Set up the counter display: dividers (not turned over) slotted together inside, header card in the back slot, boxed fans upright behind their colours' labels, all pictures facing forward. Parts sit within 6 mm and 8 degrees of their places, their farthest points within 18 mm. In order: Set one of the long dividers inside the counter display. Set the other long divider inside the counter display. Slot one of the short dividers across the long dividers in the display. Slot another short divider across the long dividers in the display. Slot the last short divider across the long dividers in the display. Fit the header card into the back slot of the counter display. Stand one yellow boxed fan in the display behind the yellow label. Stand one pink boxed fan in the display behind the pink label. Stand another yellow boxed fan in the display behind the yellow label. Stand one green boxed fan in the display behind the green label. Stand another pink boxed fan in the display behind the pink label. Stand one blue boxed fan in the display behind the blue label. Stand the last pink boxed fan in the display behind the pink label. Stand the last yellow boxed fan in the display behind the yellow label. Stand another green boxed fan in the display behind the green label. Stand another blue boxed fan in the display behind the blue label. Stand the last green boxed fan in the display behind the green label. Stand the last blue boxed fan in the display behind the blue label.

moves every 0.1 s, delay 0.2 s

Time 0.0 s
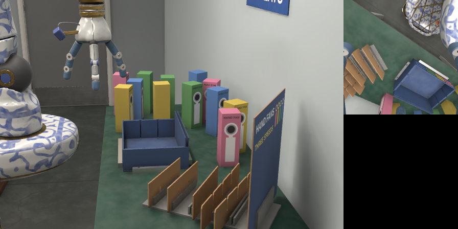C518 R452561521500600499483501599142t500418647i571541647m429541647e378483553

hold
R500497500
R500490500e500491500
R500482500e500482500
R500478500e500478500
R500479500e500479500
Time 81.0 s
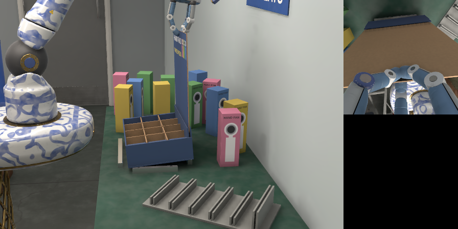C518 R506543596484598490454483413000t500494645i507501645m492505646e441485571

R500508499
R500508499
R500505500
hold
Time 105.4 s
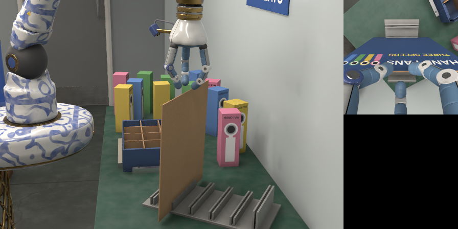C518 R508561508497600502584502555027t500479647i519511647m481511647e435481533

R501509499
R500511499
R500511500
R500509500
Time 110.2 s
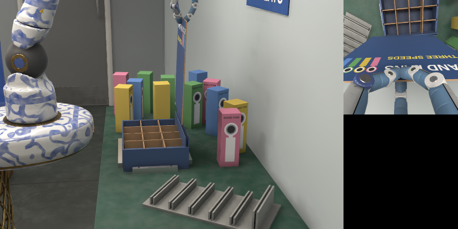C518 R506531585500600497546503589000t500493645i506502645m492505647e431478554

R499517510
R500511501
hold
hold
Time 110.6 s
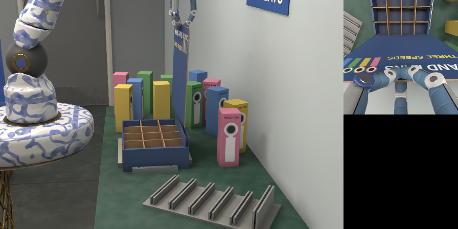C518 R506538595500600496541503591000t500493645i506502645m492505647e435479557

R500499500
hold
hold
R499502500500501498500
R499504499500502497500
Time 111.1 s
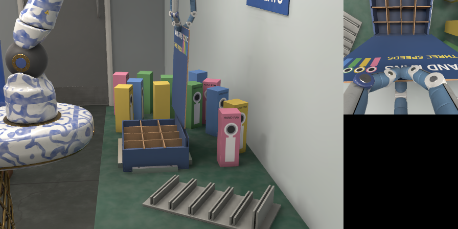C518 R506538595500600497541503591000t500493645i506502645m492505647e435479557

R499504499499502498500
R500503499499502498500
R500503500
R499503500
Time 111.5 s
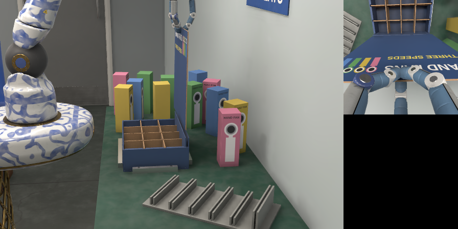C518 R506540594503600496543502590000t500493645i506502645m492505647e433478557

R500503500t499520487i473486477m530482473
R500502500
R500501500
hold
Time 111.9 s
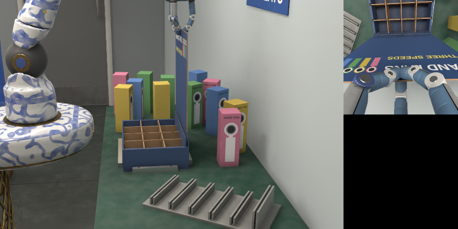C518 R506541594504600496544502590000t500493645i506502645m492505647e432478557

hold
R500501500
R500502500
R501503500
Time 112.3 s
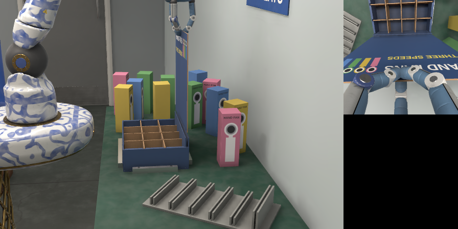C518 R506542594504600496544502590000t500493645i506502645m492505646e433478557

R501504500
R500505500
R499506500
R499507500
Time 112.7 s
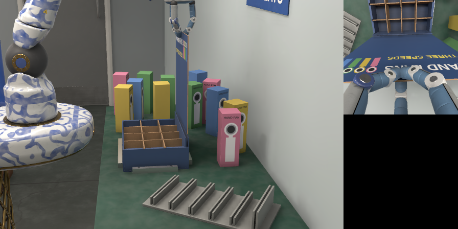C518 R506543595504600496544502590000t500493645i506502645m492505646e433478557

R500509500t499520488
R501510500
R501510500
hold
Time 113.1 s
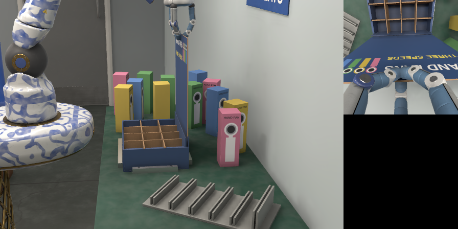C518 R506545595504600496544502590000t500493645i506502645m493505646e433478557

hold
hold
R500508494502500501500
R501513489504501501500
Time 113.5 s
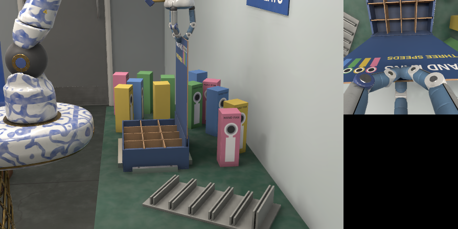C518 R506547595504600496544502590000t500493646i506502645m493505646e433478557

R501518490504501500500
R501521496
R500522499
R500523500
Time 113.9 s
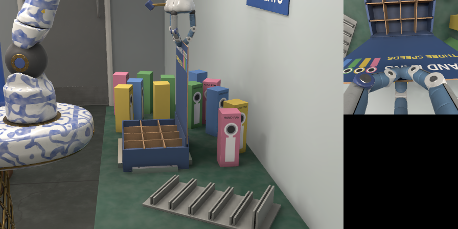C518 R506550592504600500545498589000t500493646i506502645m493505646e432478555

R500523500
R500524500
R501523500
R500523500
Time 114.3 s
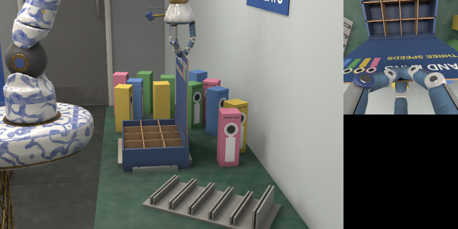C518 R506558592504600500545498589000t500493646i506502645m493505646e433478555

R500521500
R500519500t499520488
R500513500t499520488
Rt499520488
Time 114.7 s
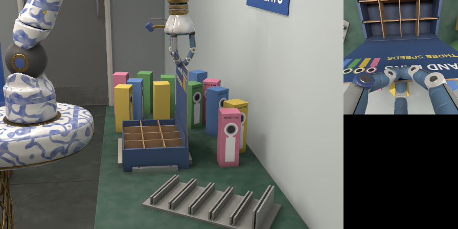C518 R507566592504600500545498589000t500493646i506502645m493505646e435479555

Rt499520487
Rt499520487
Rt499515491i479489484m524486482
R500502500t500505497i492496495m509495495
R500500500t500499500i501500500m499500500
Rt500499500i501501500
Rt500499500i501501500m499501500
